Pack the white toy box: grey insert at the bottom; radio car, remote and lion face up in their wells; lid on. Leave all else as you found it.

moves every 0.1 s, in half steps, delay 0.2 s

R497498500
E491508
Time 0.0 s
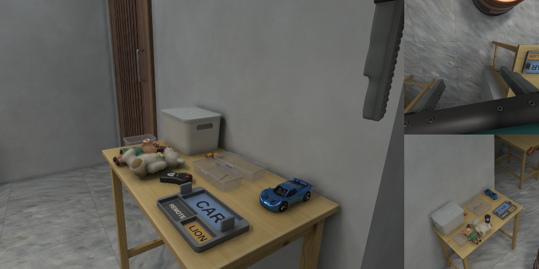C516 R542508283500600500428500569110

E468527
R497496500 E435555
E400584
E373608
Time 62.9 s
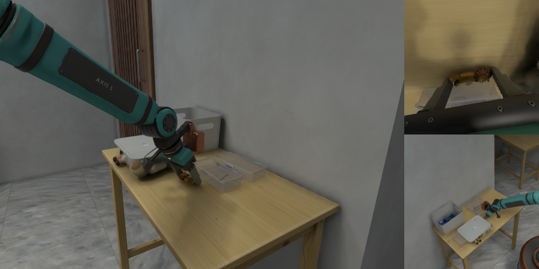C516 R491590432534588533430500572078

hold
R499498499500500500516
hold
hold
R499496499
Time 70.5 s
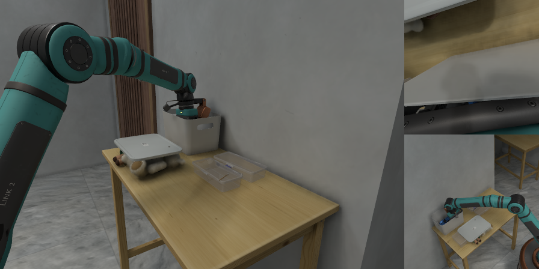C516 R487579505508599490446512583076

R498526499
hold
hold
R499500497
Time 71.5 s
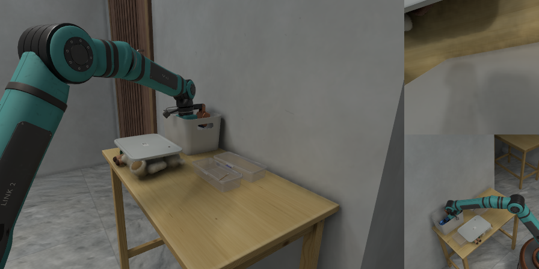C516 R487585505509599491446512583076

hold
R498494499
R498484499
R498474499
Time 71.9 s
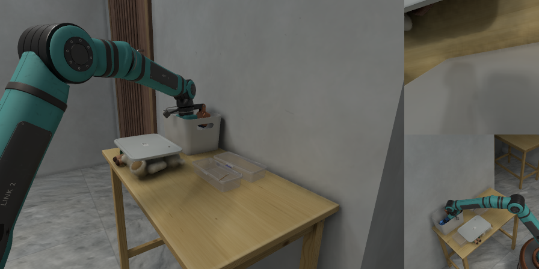C516 R487585505508599492446511583086

R498466499
R498466499
R497474498
hold
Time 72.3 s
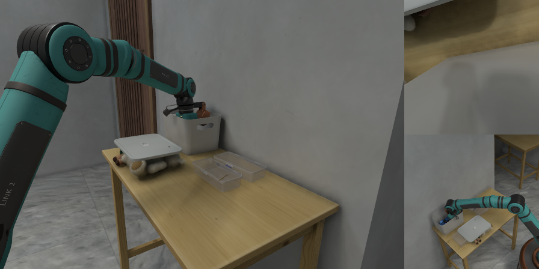C516 R487582505508599492446511583083

hold
hold
R499496497
hold
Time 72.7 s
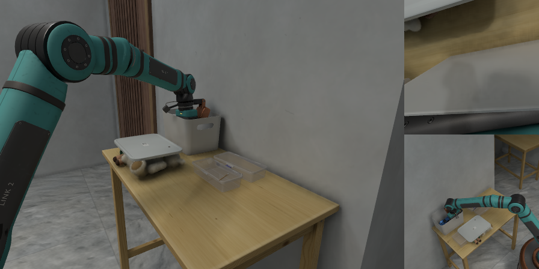C516 R487579505508599492446511583083

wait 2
R498468499501500498460
R498436499501498496460
R501394498504492491460
R501366496507482486469
R494354491511470476500
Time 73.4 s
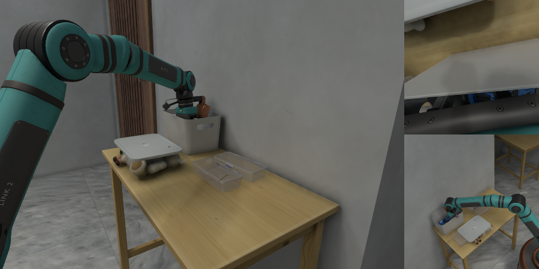C516 R487575505509599492446512583046

R486354485514460469500
R469378474513456462500
R452404463513452459500
R431440448511450453500
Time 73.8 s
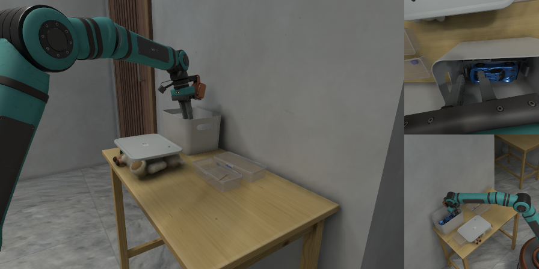C516 R486553504522598500435515575026

R412468432509446446500
R392496419507442438500
R377514410504442434500
R367530405500442430500
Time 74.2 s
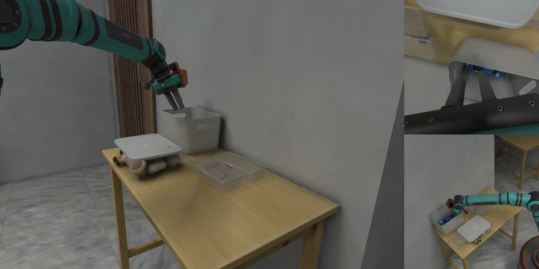C516 R476544497544589514423529556026

R362538403498446427500
R361544402493450424500
R361548402492454422500
R363550404488458420500
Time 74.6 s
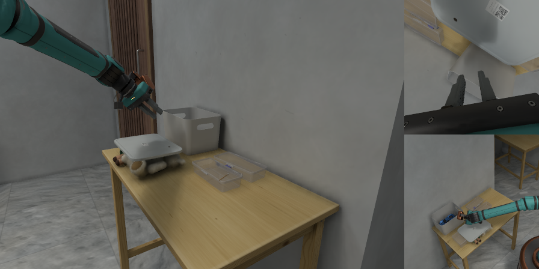C516 R457549482567567531426559533026

R365554404486462420500
R371558409485468420500
R381562416486474423500
R401564430488482429500
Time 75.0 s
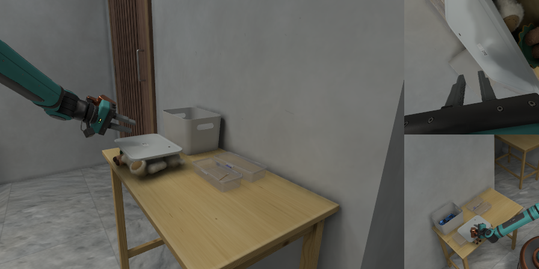C516 R435557467581538544452587514026

R423564444489488437500
R453558463490492447500
R480550481491496457500
R508534499494498470500
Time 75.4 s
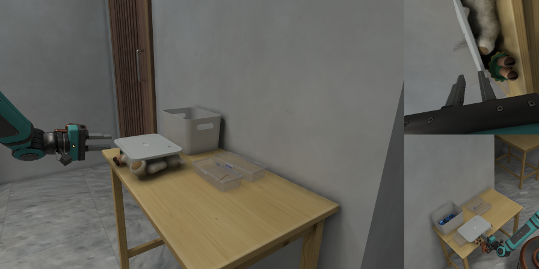C516 R420567456585510552486599505026

R523518510
R526506510
hold
hold
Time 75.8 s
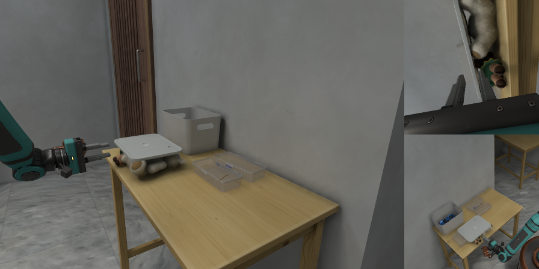C516 R420573456585498553502600501026

hold
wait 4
R503496499
hold
hold
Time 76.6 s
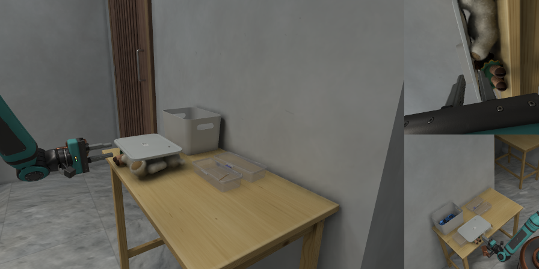C516 R422573457585498553502600501026

R501498498
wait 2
R509498504501500498500
R519498512
R528496517
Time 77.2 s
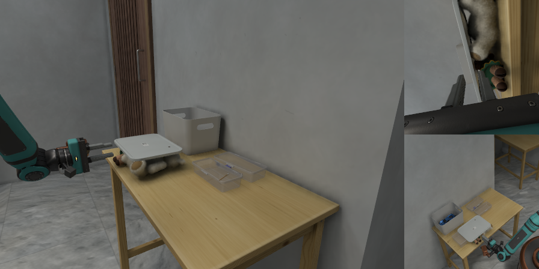C516 R422573457585498553502600501026

R529496520501500498500
R528496517
R525498514
R518498509
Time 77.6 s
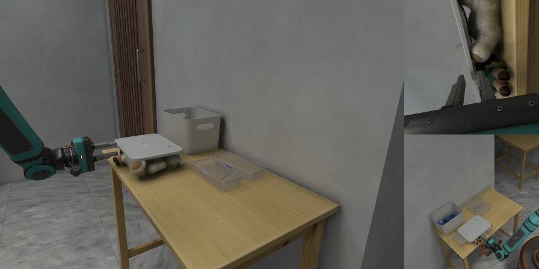C516 R426573459585496553503600501026

hold
hold
hold
hold
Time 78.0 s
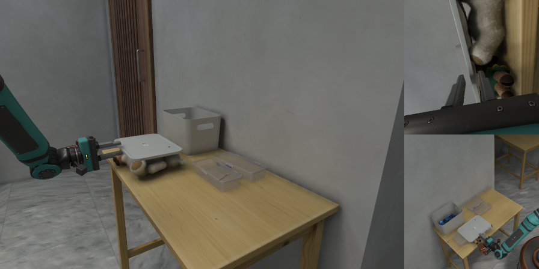C516 R428573461585496553504600501026

R501498498500500500474
hold
hold
hold
hold
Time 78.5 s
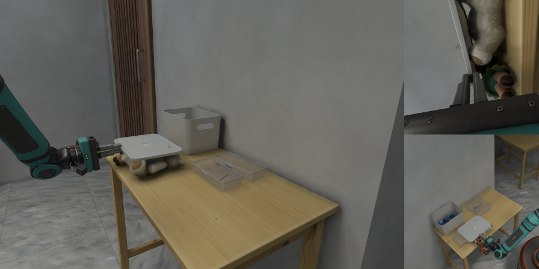C516 R429573461585496553504600501008

hold
R498472499
R498444499503500499500
R499406498503500497500
R501382498
R504366502504500495500
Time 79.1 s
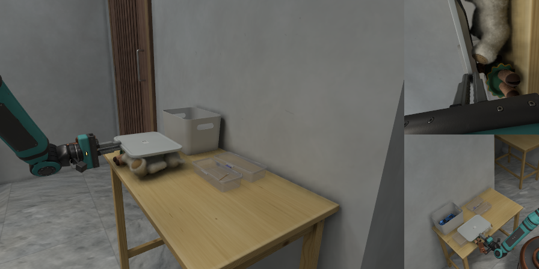C516 R428569461585496553504600501008

R509362510504500495500
R526378534
R545404560
R563438587
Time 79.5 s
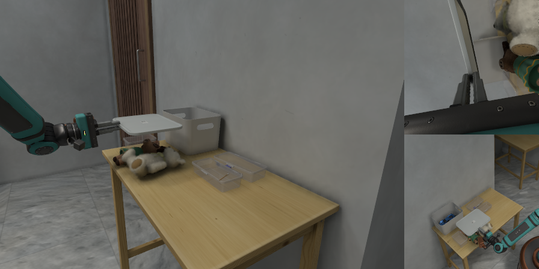C516 R429550462585494553505600503008

R574466602
R580484610
R582492614
R582496615
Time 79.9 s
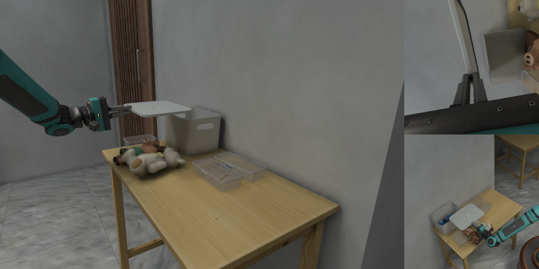C516 R438540475585493553506600503008

R582496615
R581496613500498500500
R582496612
R576502606499498502500
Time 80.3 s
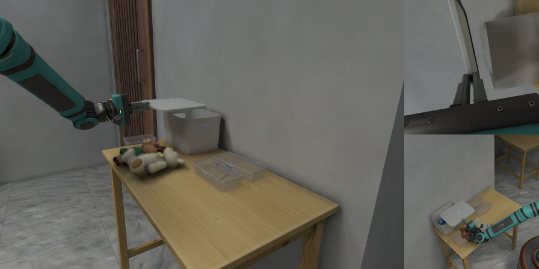C516 R451539493585493552506600503008

R572508594497500505500
R557518570495500509500
R541522547494500511500
R522518523
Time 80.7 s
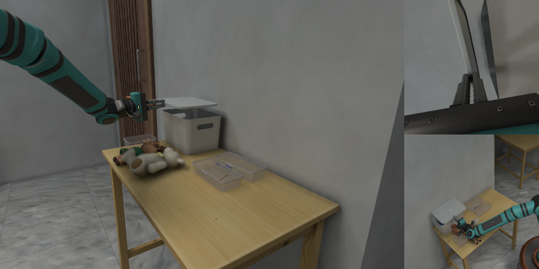C516 R463540509585495553504600502008

hold
hold
hold
R498496499500500500500
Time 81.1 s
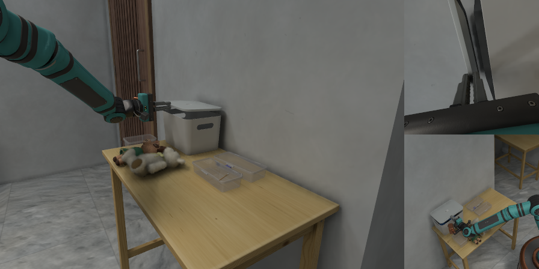C516 R467543514585500553500600500008

hold
R498496499
R498498499500500500500
R502506501498500503500
R503514502496500507500
R505520503495500508500
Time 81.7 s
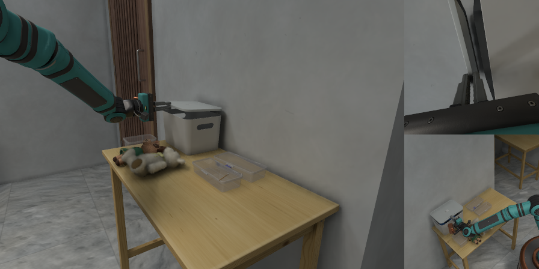C516 R467543514585501553499600500008

R502524501
R498524499500500500500
R495522497503500495500
R496522495505500489500
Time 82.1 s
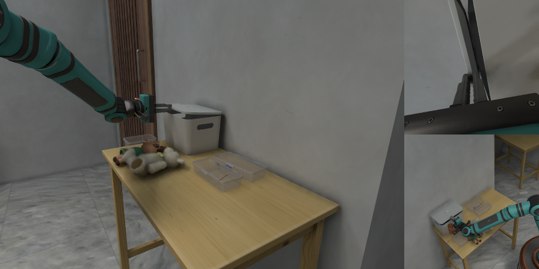C516 R468546515585505553495600497008

R496522495506500487500
R498520496507500487500
R498524498507500493500
hold
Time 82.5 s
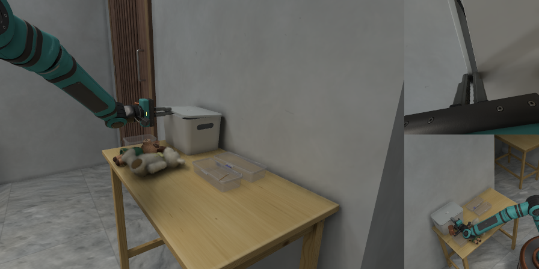C516 R467549514585500553500600499008

hold
hold
R499498497502500501500
hold
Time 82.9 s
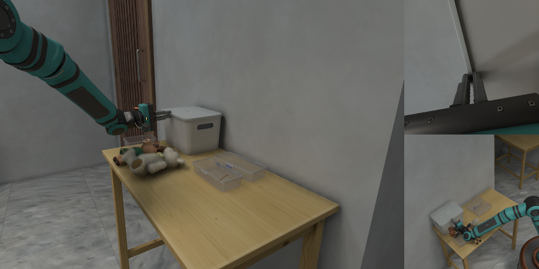C516 R467553514585496553504600501008

R499498497
hold
R499498497500500500530
R497498497
hold
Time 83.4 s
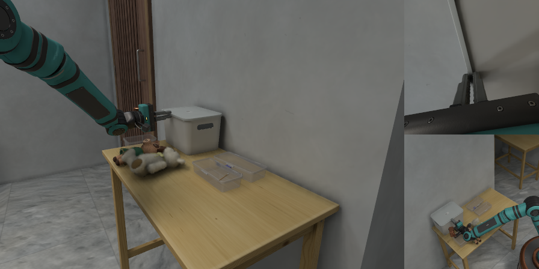C516 R467553514584496553504600502008

hold
hold
hold
R499496497
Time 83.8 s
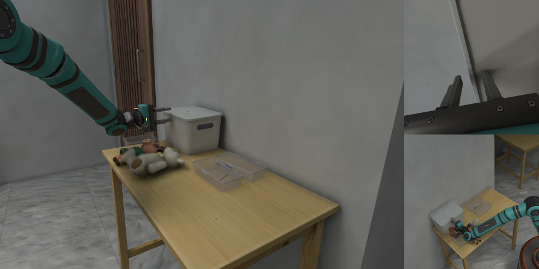C516 R467553514584496553504600502038

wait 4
R496496498
hold
hold
R479488487499500502500
R468474478498500506500
R468446478491500516500
R488422487484500526500
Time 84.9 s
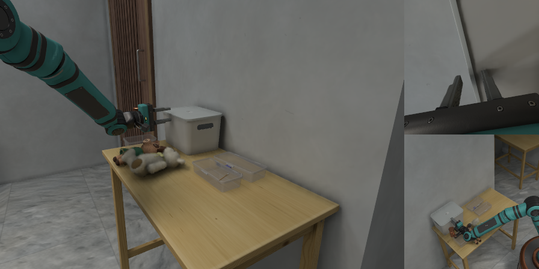C516 R466553514585496553504600502038

R524426505481502536500
R555444523476500541500
R581468538473500543500
R595480545474498543500
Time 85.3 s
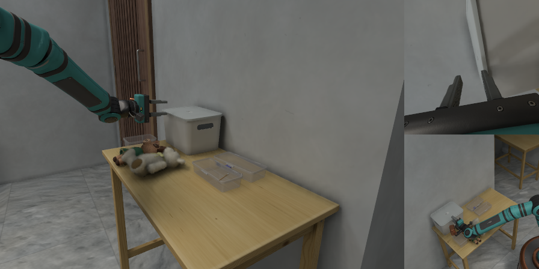C516 R464544512585508553493600495038

R602486546474498543500
R600490545477498542500
R590506542480500535500
R573522535485500526500
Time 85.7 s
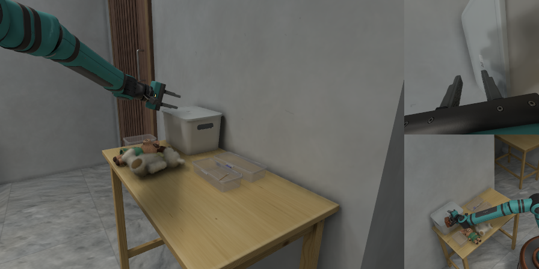C516 R477540518580534549471594481038

R548534525490500515500
R529534514
R513526506
R506520502
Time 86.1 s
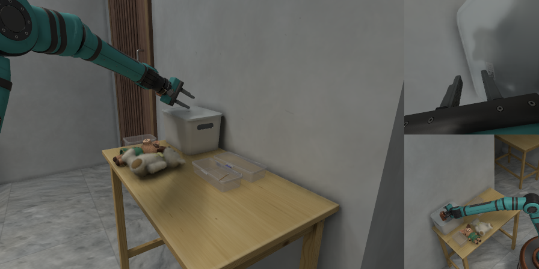C516 R490543524573552545456586473038

R503514499
hold
hold
hold
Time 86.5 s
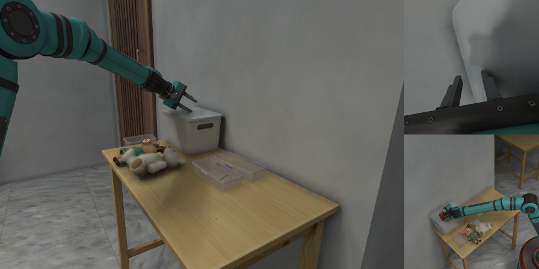C516 R492546525572553545455585472037

R498478499
R492452495
R471428482
R445416463
R418426446
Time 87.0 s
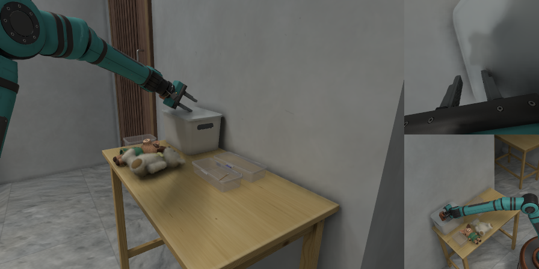C516 R492545525572553545455585472038

R402442438
R395460434
R397468435
R409474442
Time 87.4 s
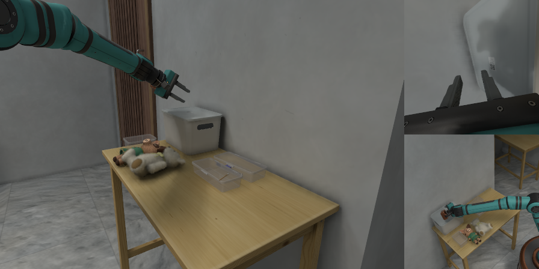C516 R482534519572553545456585472038

R427478451
R452484467
hold
hold
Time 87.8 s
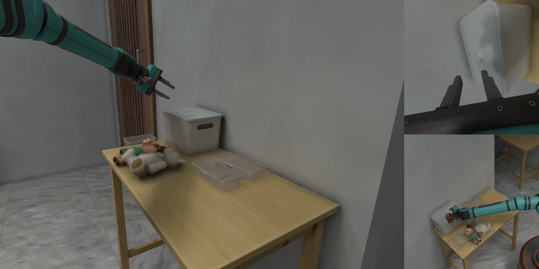C516 R468529510572552545456585472038

hold
hold
hold
hold
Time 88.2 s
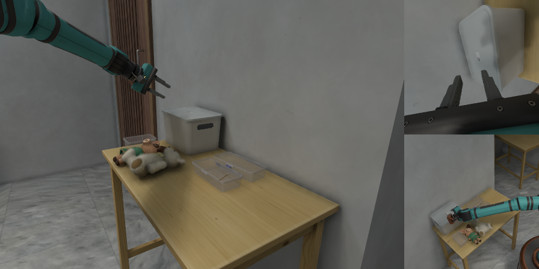C516 R465529508572553545456585472038

hold
hold
hold
hold
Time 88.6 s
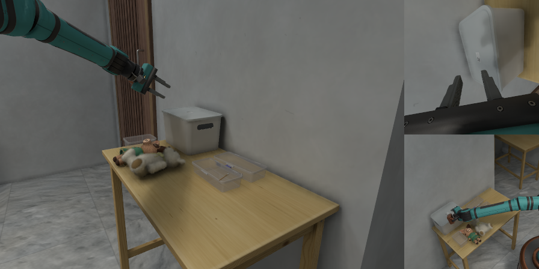C516 R465529508572553545456585472038

hold
hold
hold
hold
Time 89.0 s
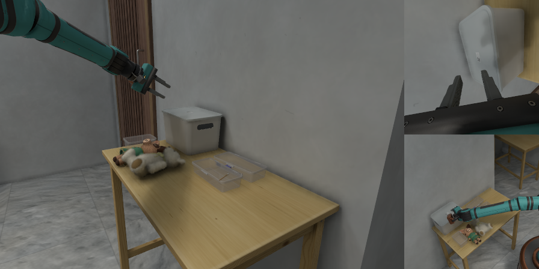C516 R465529508572553545455585472038

done
